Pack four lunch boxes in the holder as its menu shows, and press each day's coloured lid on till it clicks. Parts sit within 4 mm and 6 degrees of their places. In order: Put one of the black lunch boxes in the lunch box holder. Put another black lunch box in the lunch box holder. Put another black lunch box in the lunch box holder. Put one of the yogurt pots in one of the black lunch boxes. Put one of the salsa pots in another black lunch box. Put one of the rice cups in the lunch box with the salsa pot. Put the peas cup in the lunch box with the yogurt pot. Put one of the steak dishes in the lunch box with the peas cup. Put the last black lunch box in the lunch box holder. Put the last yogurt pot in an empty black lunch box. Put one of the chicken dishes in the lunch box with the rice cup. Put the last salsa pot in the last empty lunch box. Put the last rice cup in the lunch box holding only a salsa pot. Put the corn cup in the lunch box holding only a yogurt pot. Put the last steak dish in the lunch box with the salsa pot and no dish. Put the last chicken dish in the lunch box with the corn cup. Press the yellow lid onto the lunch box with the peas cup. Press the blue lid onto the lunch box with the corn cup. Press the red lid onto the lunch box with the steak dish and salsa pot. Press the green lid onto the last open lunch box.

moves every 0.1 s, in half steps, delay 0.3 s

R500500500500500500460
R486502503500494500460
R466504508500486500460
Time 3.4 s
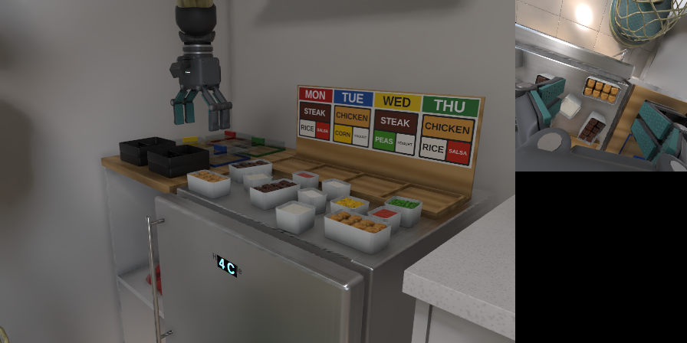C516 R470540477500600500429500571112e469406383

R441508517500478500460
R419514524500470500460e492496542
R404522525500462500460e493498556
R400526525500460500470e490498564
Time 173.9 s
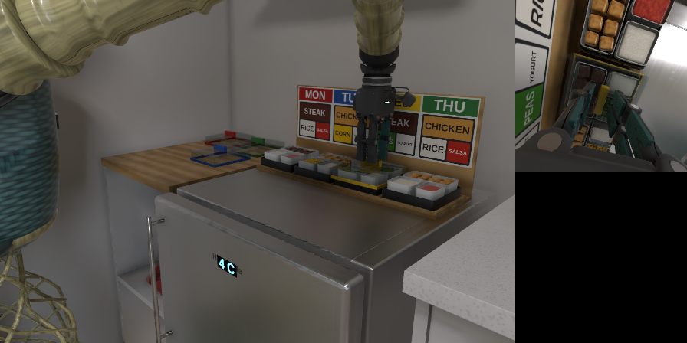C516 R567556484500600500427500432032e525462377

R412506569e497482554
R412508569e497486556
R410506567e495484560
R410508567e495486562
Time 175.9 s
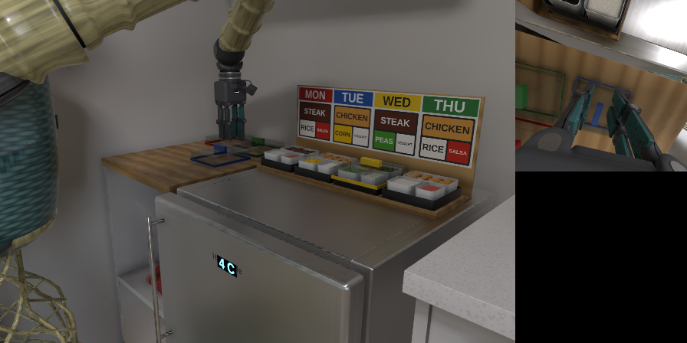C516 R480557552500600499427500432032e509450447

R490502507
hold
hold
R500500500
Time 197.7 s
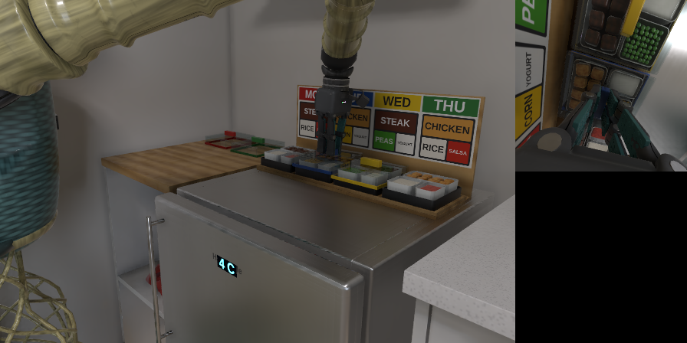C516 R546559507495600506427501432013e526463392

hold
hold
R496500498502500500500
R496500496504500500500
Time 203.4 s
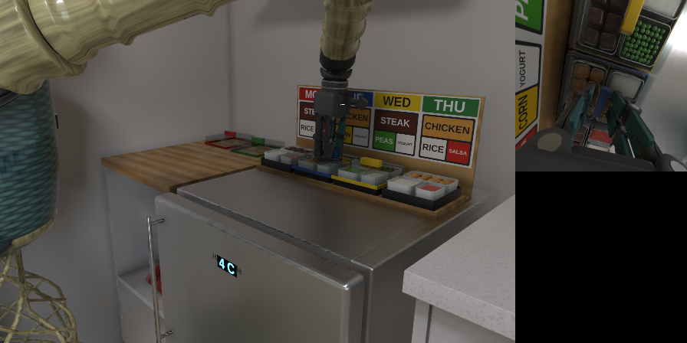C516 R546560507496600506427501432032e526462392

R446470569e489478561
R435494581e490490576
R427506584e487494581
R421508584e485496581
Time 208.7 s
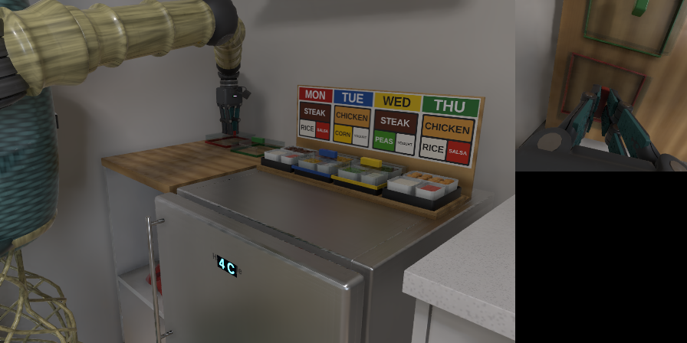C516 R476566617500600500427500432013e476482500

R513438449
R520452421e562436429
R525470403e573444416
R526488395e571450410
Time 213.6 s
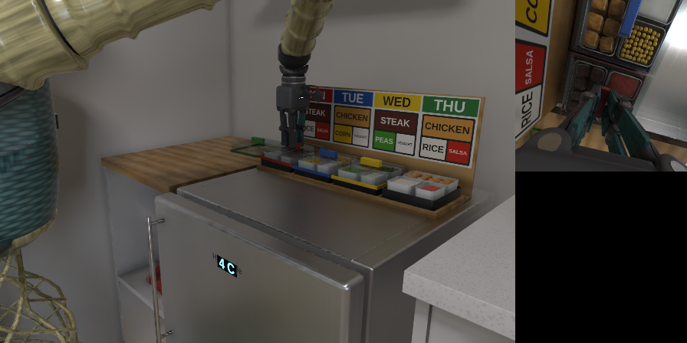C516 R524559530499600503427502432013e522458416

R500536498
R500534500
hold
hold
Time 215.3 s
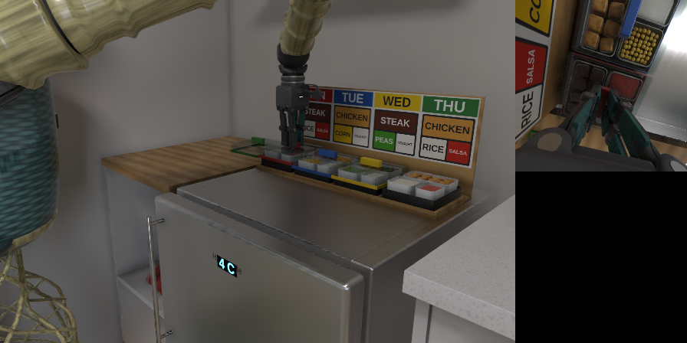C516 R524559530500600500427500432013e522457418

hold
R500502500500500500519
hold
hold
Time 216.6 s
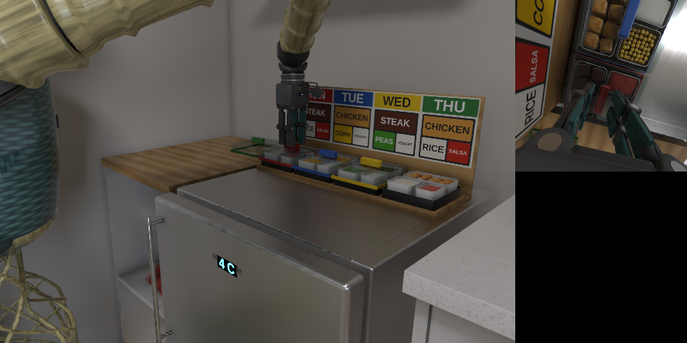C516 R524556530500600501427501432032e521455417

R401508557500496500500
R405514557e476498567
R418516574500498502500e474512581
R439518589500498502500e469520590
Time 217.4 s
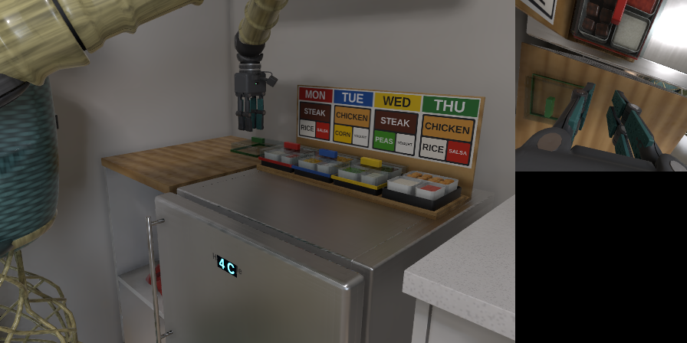C516 R496552554500600499429500430032e511453445

R528516574
R525514555502498498500
R520512535
R513506521
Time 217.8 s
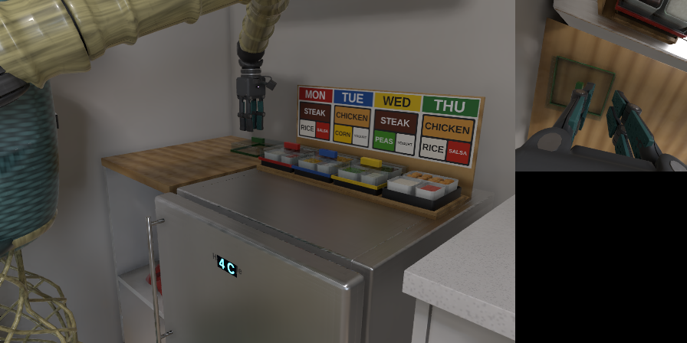C516 R496556579500600499430499429032e504462464

R507504510
R504502504502500500500e504510500
R502500502
hold
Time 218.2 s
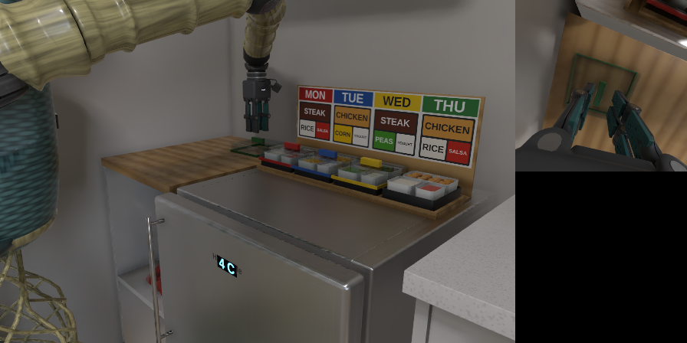C516 R500559588500600499431499428032e501468472

hold
hold
hold
R502508498
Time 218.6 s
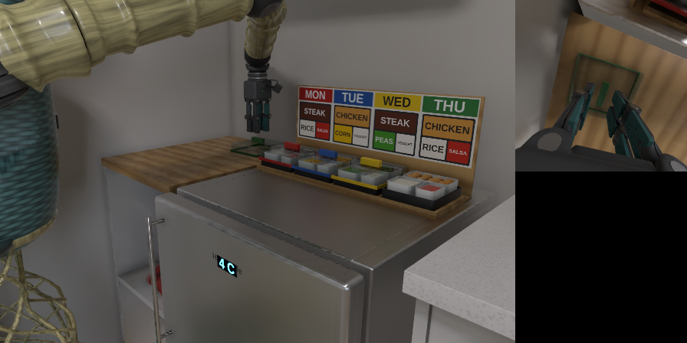C516 R501559588500600500431500428032e501469472

R502516496500502500500
R500528496
R500534498
R498530500
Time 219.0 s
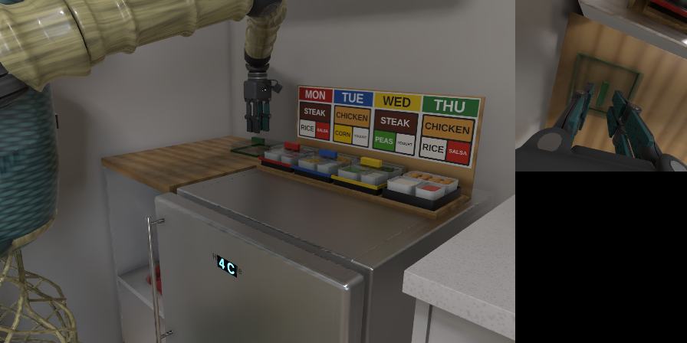C516 R501559588500600500431500428032e501469472

R500520500
R500510500
hold
hold
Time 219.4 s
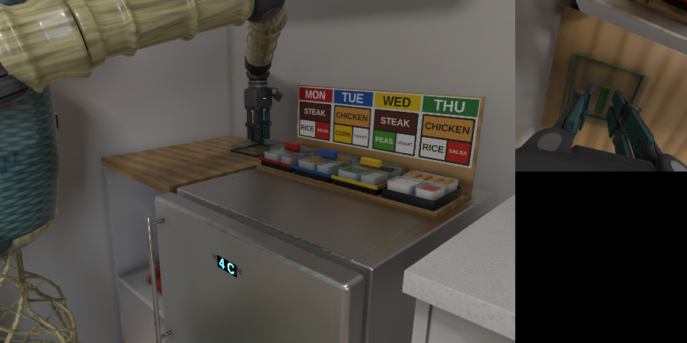C516 R501566588500600500430500429032e501472473

hold
R500500500500500500468
hold
hold
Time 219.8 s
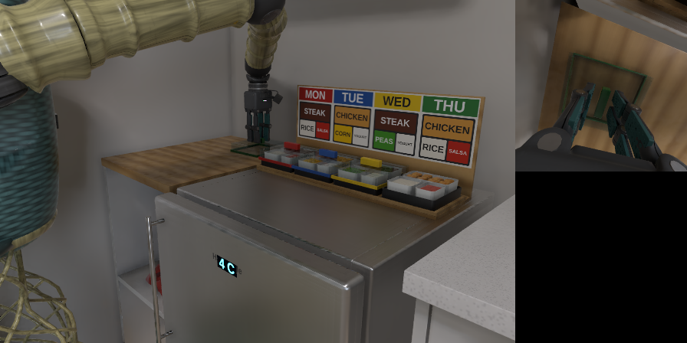C516 R501567588500600500430500429032e501472473

R498498500
hold
hold
hold
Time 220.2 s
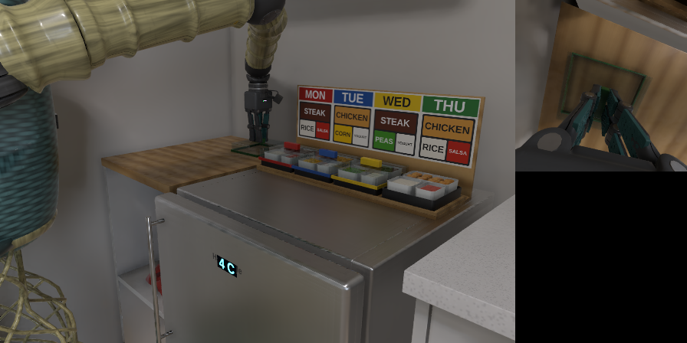C516 R501567588500600500430500429013e501472473

R489488481e511488483
R478476461e518470465
R467462436e523450447
R462454418e524438433
R467450408e524434421
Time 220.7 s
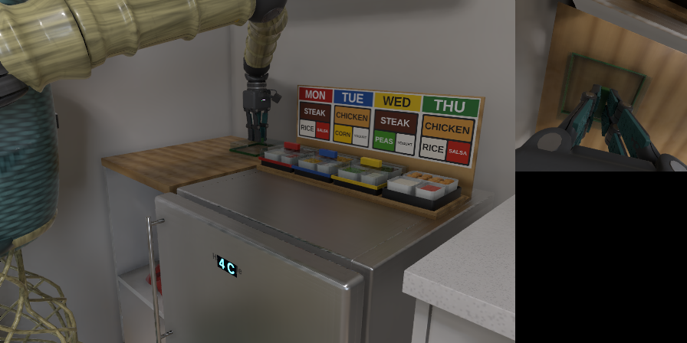C516 R500567586500600500430500429013e502471472

R475450402498502502500e525442415
R487450401e525448411
R500452400e525454407
R513452401e523458403
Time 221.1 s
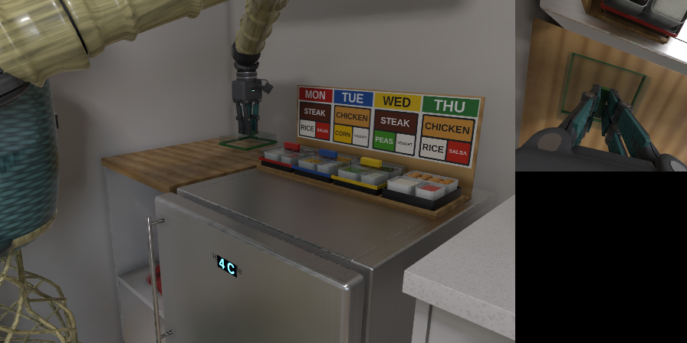C516 R493558570501600501430501429013e507458457

R526456399e522466399
R539466402498502500500e524478399
R551478405e524488399
R561488407e521496401
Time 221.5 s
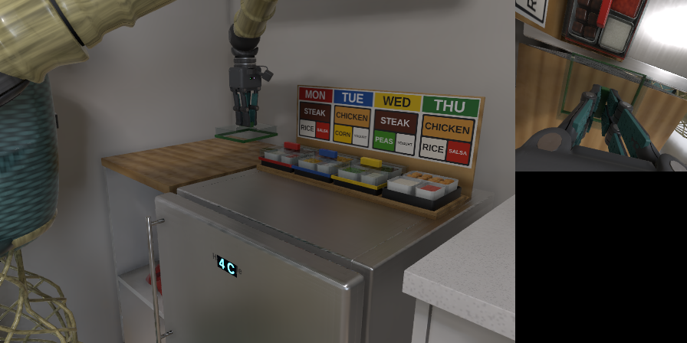C516 R493546546500600501429501429013e512448437

R567496410e519506403
R575498414e517510407
R579500420498502500500e515512413
R580498424e513514419
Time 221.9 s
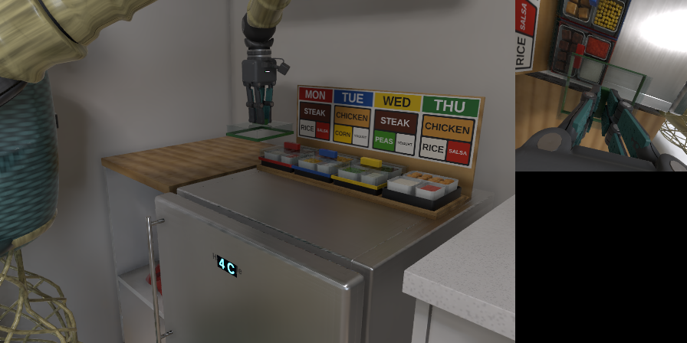C516 R504542526500600500429501430013e517445415

R584500427e510518422
R588500429500500500500e506518426
R590502433e506520432
R588500435500502500500e503520438
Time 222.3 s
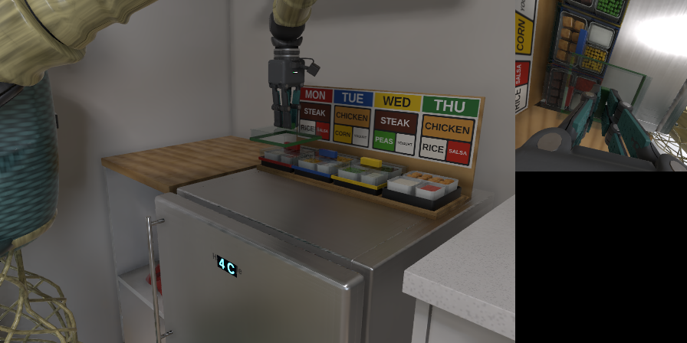C516 R519542510500600500428500430013e520447395

R590502437e503520444
R592502437e503522450
R592502439e502522456
R592504439498502498500e502524460
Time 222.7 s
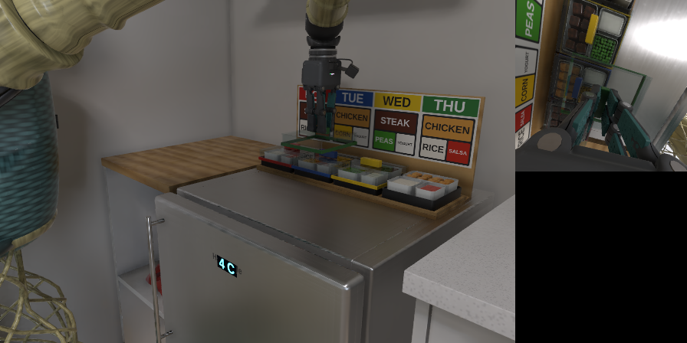C516 R540542493499600501428500431013e521452380

R593502441
R593502441
R589502441e501520474
R585508445e503524478
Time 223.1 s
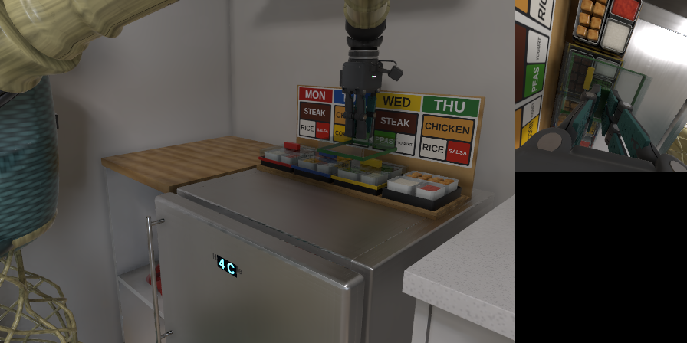C516 R560543480499600500427500431013e522457370

R577514450e505522486
R560524461
R539528474500502498500
R523524485
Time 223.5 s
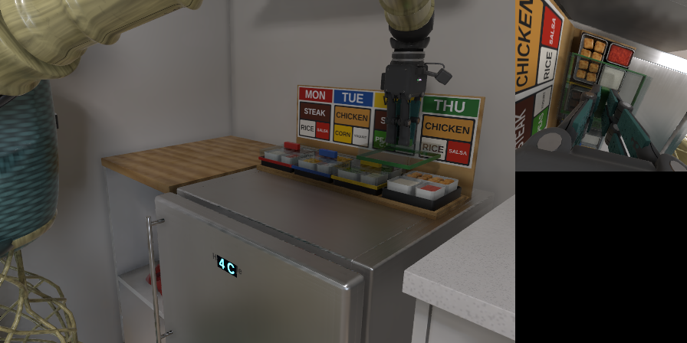C516 R579545467499600500427500432013e522462364

R515514491
R506506496
hold
hold
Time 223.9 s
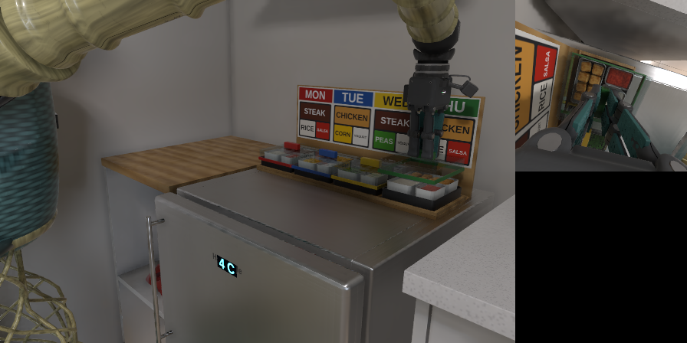C516 R588550461500600500427500432013e523465363

R500498500
hold
hold
R498498502
hold
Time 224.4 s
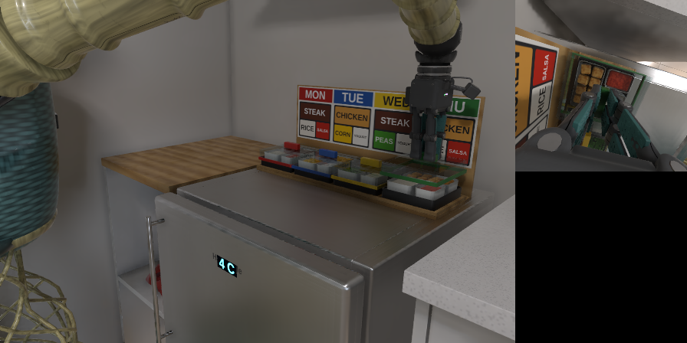C516 R588551461500600500427500432013e523466363

hold
hold
hold
hold
R498498502
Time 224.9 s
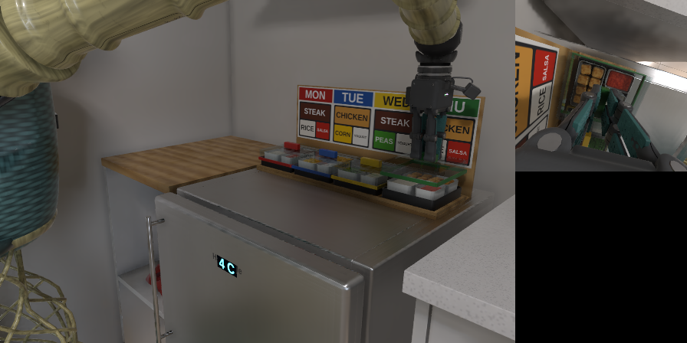C516 R589551461500600500427500432013e523466363

hold
R498498502
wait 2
R500504500
R502512500
R502524500
R500532500
R498524496502500500500e502516492
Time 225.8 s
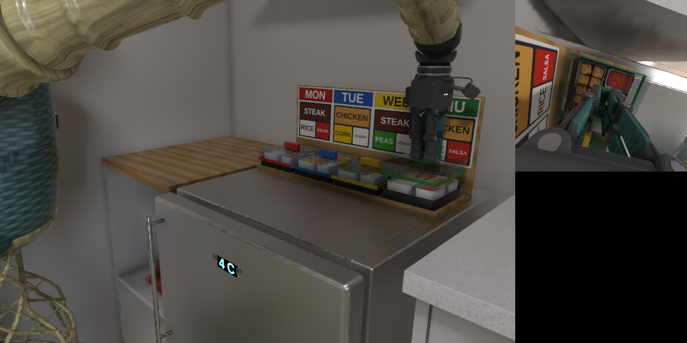C516 R588551461500600500427500432013e523466363

R496512494504500500500
R496504494506500500500
R498502498508500500500
R500502504
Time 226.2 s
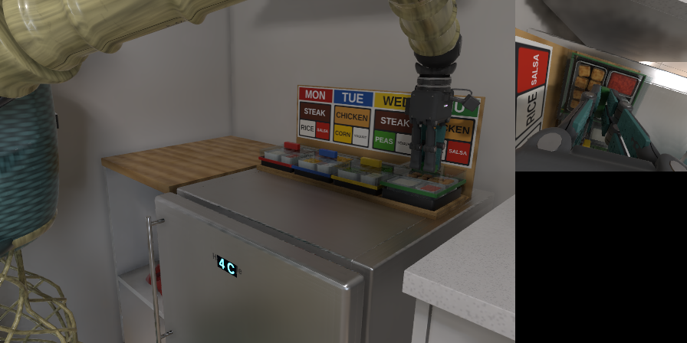C516 R589557461500600501427500432013e524468363

R499502510
R497502510498500500500
R498502506496500500500
R498506504494500500500
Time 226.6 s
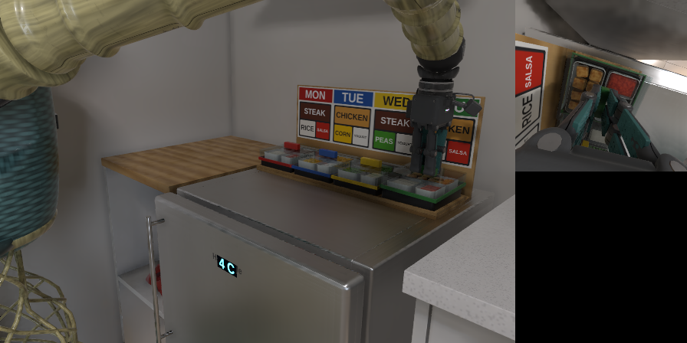C516 R589558460500600505426503432013e523470360

R500512502494500500500
R500520502496500500500
R500526500
R498530498
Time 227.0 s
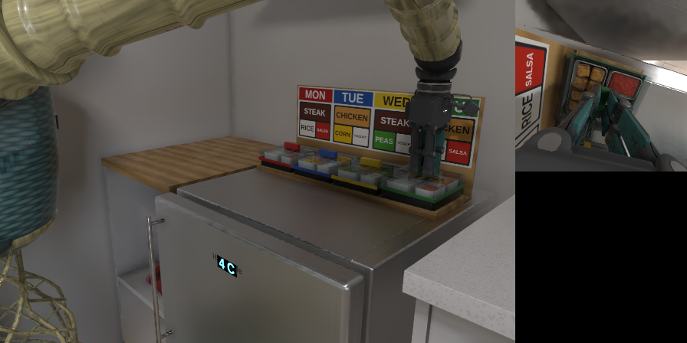C516 R589559461500600502427501432013e524469363

R500532500
hold
hold
hold
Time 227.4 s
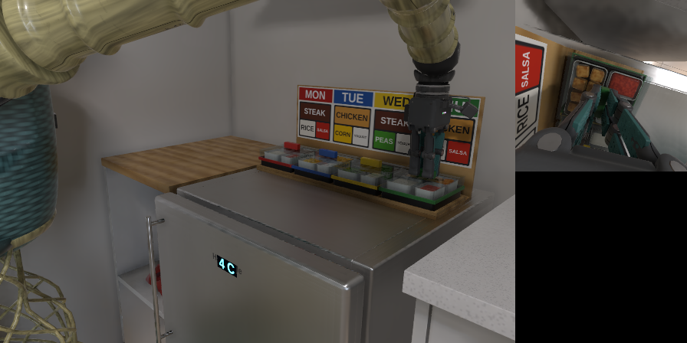C516 R589560461500600500426500432013e524469365

R500520498
R500506498e500506494
R498496500e500502496
R498488500e500498498
R498486500
hold
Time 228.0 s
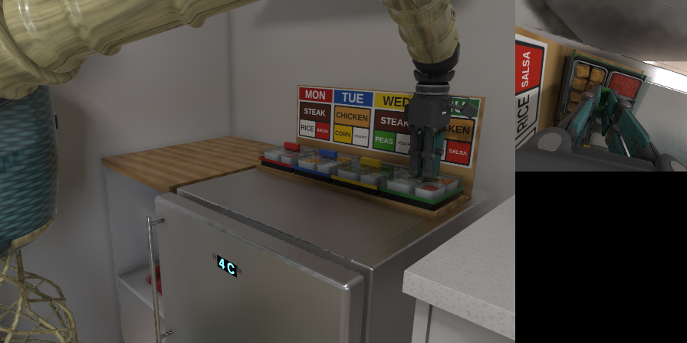C516 R589560461500600500427500432013e524469364

hold
hold
R500500500
R500502500
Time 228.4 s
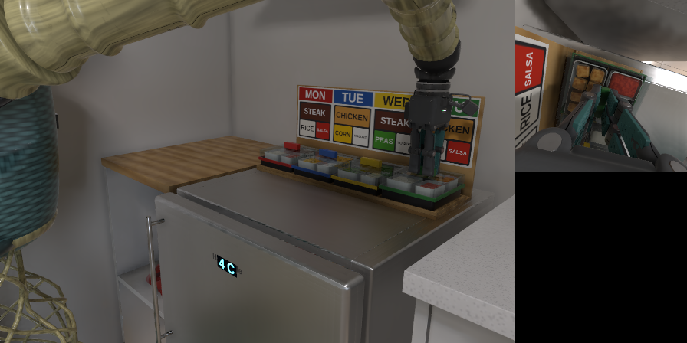C516 R589559461500600500427500432013e524469364

R498504500
R498504500
R498502500
hold
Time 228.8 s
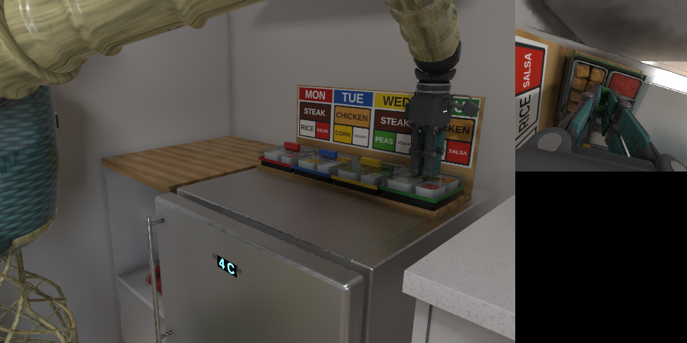C516 R589559461500600500427500432013e524469364

hold
hold
R500502500498500500519
hold
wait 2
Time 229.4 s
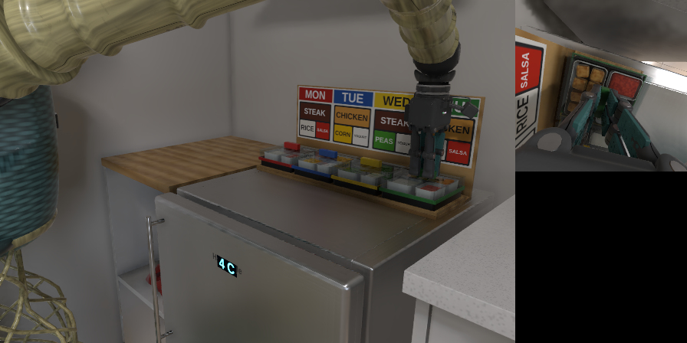C516 R589560461500600500427500432013e524470364

R498498502
hold
hold
hold
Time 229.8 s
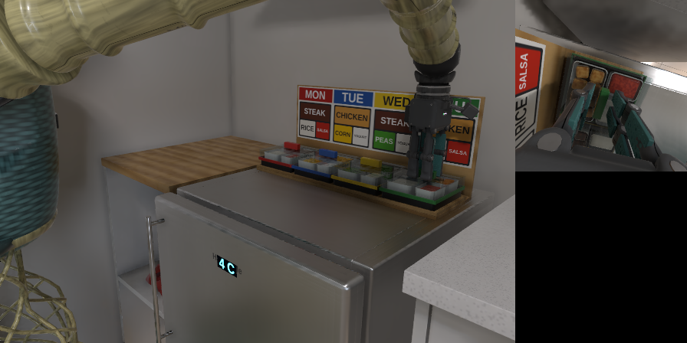C516 R589560461500600500427500432032e524470364

R498472500
R494446496
R481432485e486478469
R467434472
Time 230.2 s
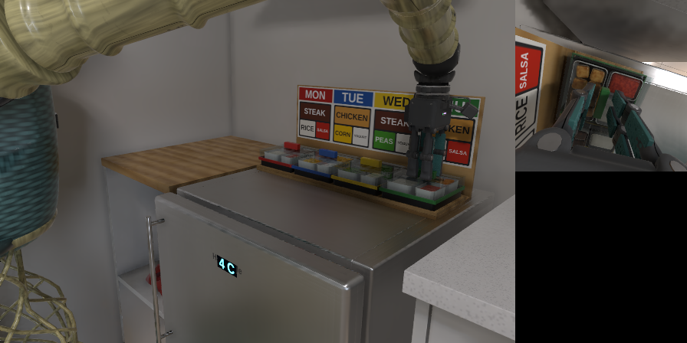C516 R589560461500600500427500432032e524469365

R462442464
R458452462
R462462466
R469472474
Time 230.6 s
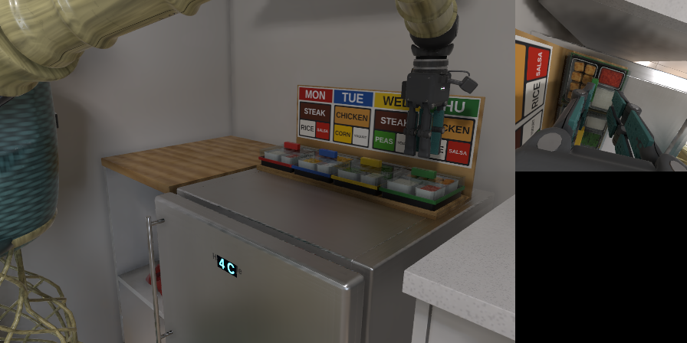C516 R585548458500600500427500432032e521465358

R479482483
R489490489e495506484
R494494496
R496498498
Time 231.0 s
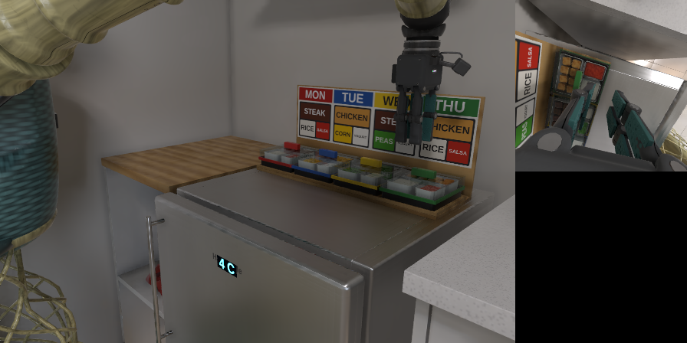C516 R577539451501600500427500432032e517461348

hold
hold
hold
hold
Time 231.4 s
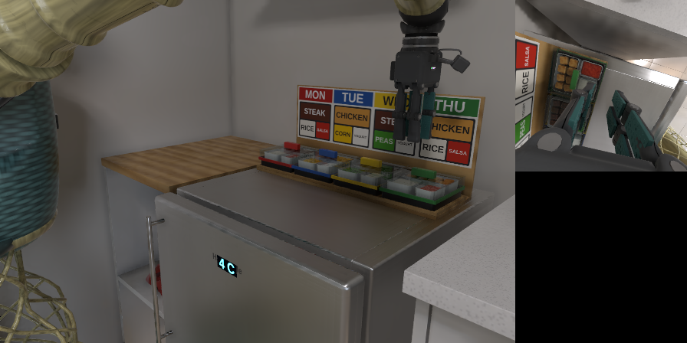C516 R576538449500600500427500432032e516462346

hold
hold
hold
hold
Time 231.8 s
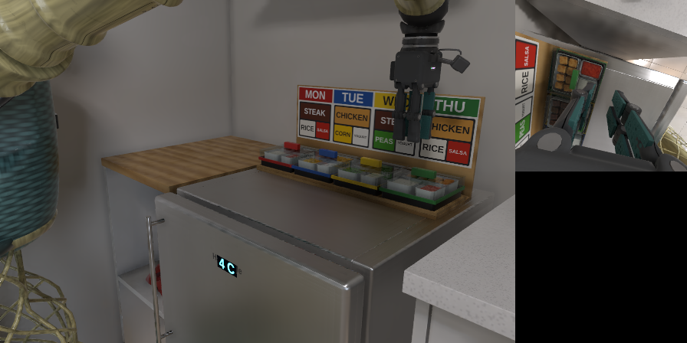C516 R576538449500600500427500432032e516462346

hold
hold
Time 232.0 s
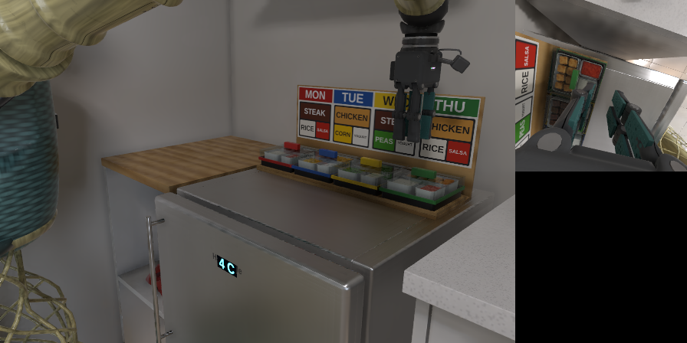C516 R576538449500600500427500432032e516462346

hold
hold
hold
hold
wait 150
done
